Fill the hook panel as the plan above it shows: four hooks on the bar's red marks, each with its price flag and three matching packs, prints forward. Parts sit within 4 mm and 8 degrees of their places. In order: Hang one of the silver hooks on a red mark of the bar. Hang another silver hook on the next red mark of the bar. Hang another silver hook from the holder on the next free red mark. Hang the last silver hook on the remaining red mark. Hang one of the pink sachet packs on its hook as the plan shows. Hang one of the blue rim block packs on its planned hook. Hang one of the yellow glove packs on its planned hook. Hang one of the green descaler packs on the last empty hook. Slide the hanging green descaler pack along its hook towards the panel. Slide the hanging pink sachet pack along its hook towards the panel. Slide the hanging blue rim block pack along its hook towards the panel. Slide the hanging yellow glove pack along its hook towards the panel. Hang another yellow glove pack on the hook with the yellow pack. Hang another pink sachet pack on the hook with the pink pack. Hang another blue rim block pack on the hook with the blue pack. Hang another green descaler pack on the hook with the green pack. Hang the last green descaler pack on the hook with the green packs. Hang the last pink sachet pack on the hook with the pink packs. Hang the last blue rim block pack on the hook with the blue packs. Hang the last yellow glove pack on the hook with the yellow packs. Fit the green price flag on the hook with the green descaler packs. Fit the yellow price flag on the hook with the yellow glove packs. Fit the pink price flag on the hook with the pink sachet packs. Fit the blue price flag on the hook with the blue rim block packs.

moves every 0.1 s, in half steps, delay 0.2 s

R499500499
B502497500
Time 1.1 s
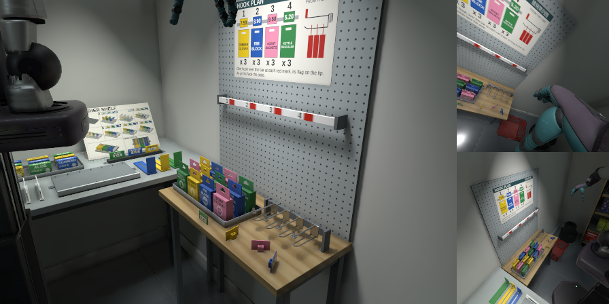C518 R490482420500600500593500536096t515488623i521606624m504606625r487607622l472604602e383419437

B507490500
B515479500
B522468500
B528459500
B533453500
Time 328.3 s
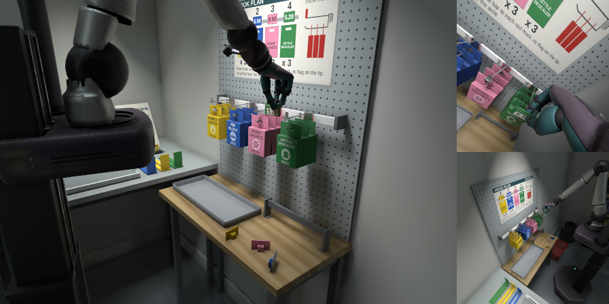C518 R541532469512599508578486560000t516539624i524552625m507553625r490543556l478542551e466423407

R528496511
hold
hold
hold
hold
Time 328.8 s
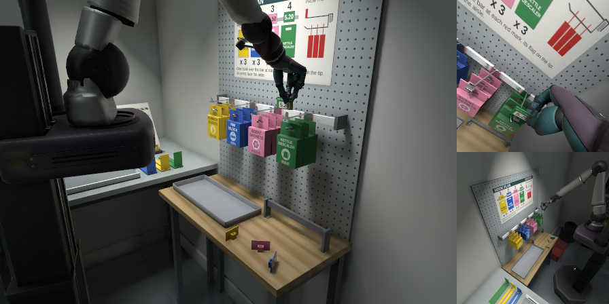C518 R548530471512599508579485560000t516539624i524552625m507553625r490543556l478542551e469424408

R500502497499504501500
R501506499497508503500
R501508499497512503500
R501508499497512503500
R503510497499510501500
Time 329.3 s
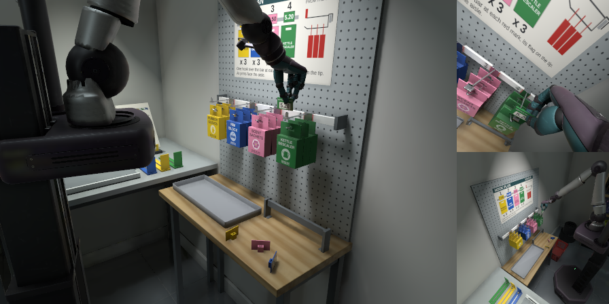C518 R548531471512599507580486558000t516539624i524552625m507553625r490543556l478542551e469424410

R501514496
R501518496
R500520497
R499520499
R497518497
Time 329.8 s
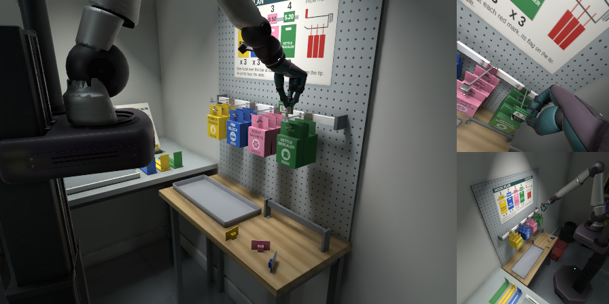C518 R548534471511599506583488554000t516539624i524552625m507553625r490543556l478542551e468425416

hold
R498506496
hold
hold
hold
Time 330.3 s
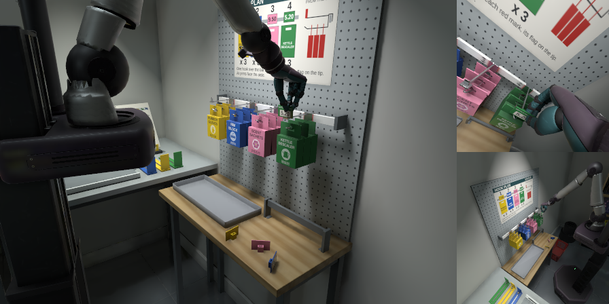C518 R548537471511599506583488554000t516539624i524552625m507553625r490543556l478542551e470426417

Rt501507498i499496499m499496498
R499498499t500503499i500499499m500499499
Rt500499500i500501500m500501500
Rt500497500i500503500m500503500
Rt500495500i500505500m500505500
Rt500492500i500509500m500508500r500500503l501498503
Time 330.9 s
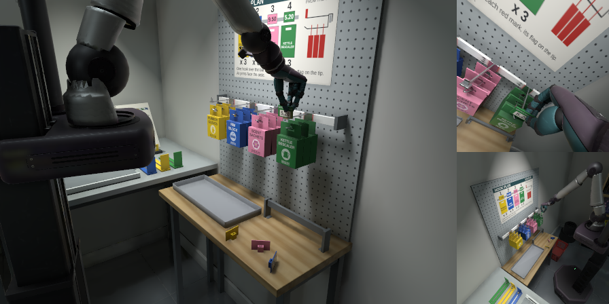C518 R548537471511599506583488554002t515538624i524553625m507555625r490543556l478542551e470426417

Rt500495500m500506500r500499504l500499503
Rr500498507l501498506
R498496496r500499504l500499503
R498478496r500500504l501498504
R496460496500502500500r500500502l501499503
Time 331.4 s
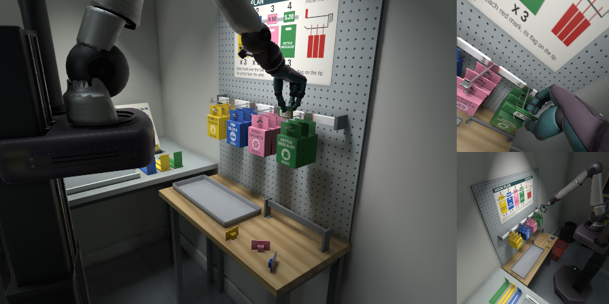C518 R548537471511599506583488554016t515531624i524562625m507562625r490541562l478540556e470426417

R487450494500508500500
R475456489500516500500r500500502
R464474484500522500500r500500502l500500501
R455492481500526500500
R452506479500528500500r500499501
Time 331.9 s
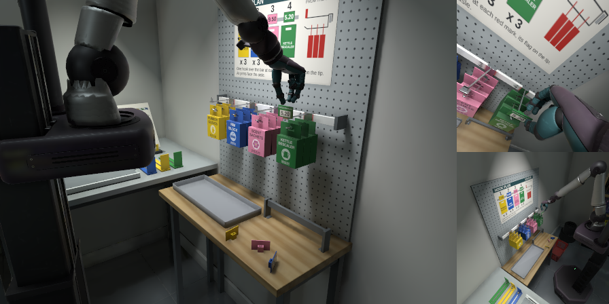C518 R546530470511599505587488548016t515531624i524562625m507562625r490541565l479539559e460423418

R449518479500528500500
R446536479500530500500
R444554479500534500500
R441576482501538499500
R440598486501542499500
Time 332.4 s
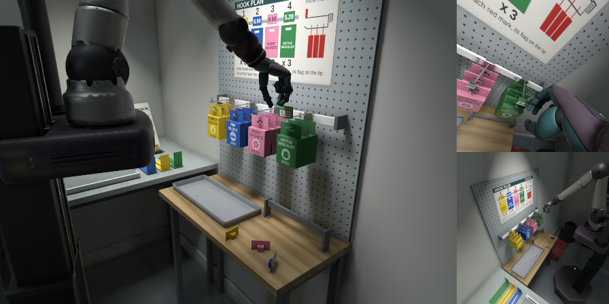C518 R537534467511599503594488532016t515531624i524562625m507562625r490540566l479539559e448424429

R441618490500544497500
R446632492500544497500
R449640494499544499500
R452644494500544500500
R453646498500544500500
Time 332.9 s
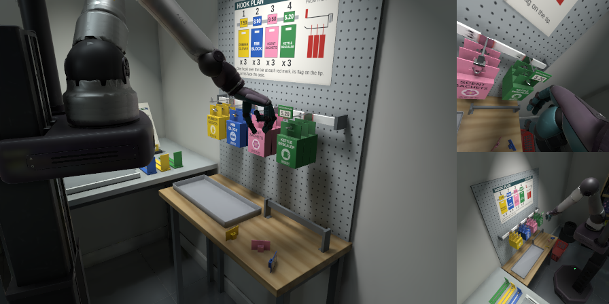C518 R525558465512599500599488502016t515531624i524562625m507562625r490540566l479539559e431445463

R455646500500544500500
R455646502501544499500e433676572
R453646504500544500500e438672552
R455646502500544500500
R456648504500544500500
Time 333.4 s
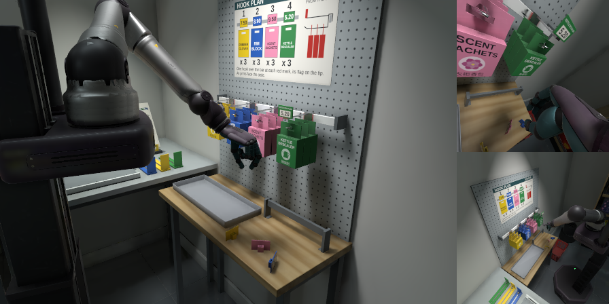C518 R516587466512599496595487472016t515531624i524562625m507562625r490540566l479539559e419478481

R456648504500546500500
R458648505500546500500
R461644505500546500500
R468638506501544501500
R475626507501538501500
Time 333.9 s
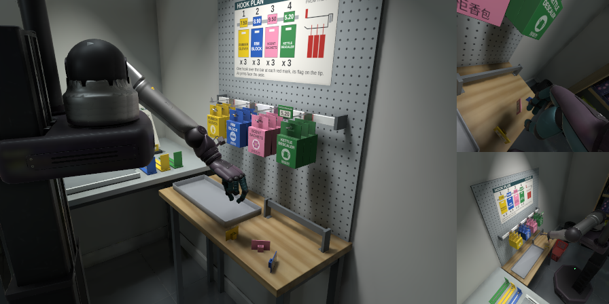C518 R507616467511599493582487444016t515531624i524562625m507562625r490540566l479539559e411510483

R485604505501530501500
R492576503500520500500
R497544500
hold
hold
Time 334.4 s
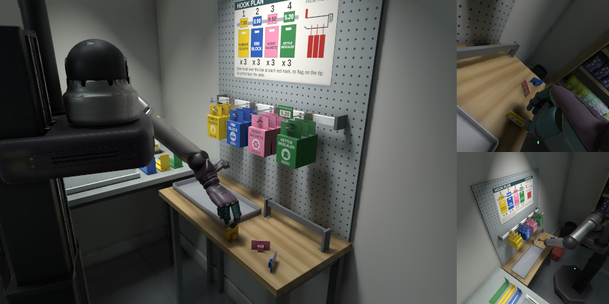C518 R504635468509599491570487429016t515531624i524562625m507562625r490540566l479539559e414526482

hold
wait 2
Re510486507
Re518478510
R500502500e526476513
R499512499e519496506
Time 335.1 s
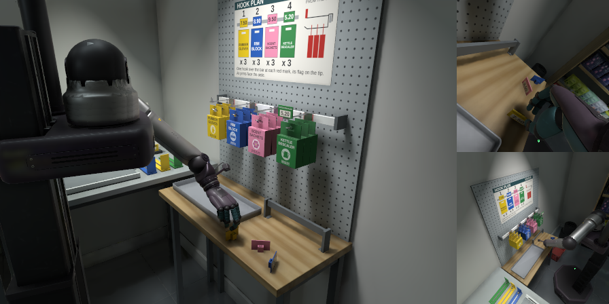C518 R504636468509599491569487429016t515531624i524562625m507562625r490540566l479539559e416527482

R499522499500500503500
R499528499
R499528499
R499520499
R499510499
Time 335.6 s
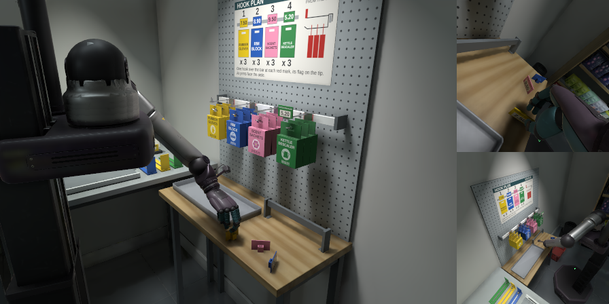C518 R504640469508599491569488429016t515531624i524562625m507562625r490540566l479539559e419527483

hold
hold
Rt500501500i499498500m500498500
Rt500504500i499495500m500496500
Rm500496500
Ri500495500m500496500
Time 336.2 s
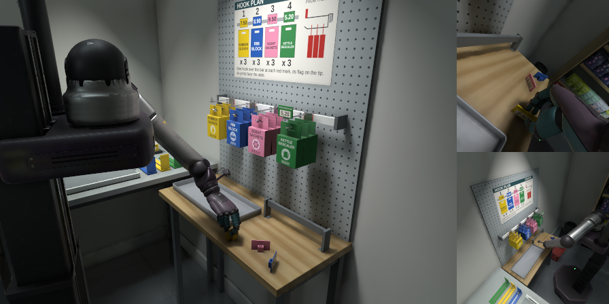C518 R504642469508599491569488429015t515532624i524562625m507561625r490540566l479539559e419529483

Rt499503500i500495500m500496500
Rt499503500i500495500m500496500
Rt500503500i500494500m500495500
Rt500504500m500495500
Rt500504500i500498499
